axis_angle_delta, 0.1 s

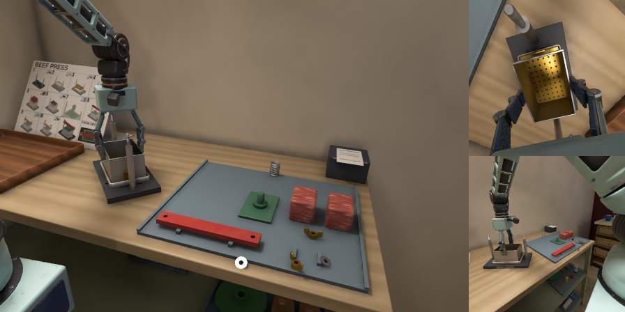R 560 75 92, 0 0 -100, -66 75 1, 91. Base. Camera -173 -371 440, 90 15 -40, 18 -98 5

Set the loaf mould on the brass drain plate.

position: 0.0 0.0 -0.1; rotation: 0.81 0.55 0.18 0.1; gripper: 10.6
base: 0.0 0.0 0.0
